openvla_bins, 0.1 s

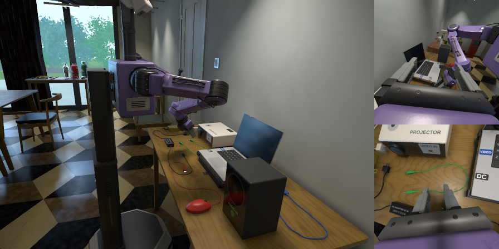R 25 59 1301, 38 67 64, 62 32 -71, 35. L 3 -232 1356, 48 37 -80, -88 16 -45, 94. Base. Camera 585, 3 -95 -31

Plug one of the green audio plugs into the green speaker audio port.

123 127 139 130 91 113 94 128 128 128 128 128 128 255 128 128 128
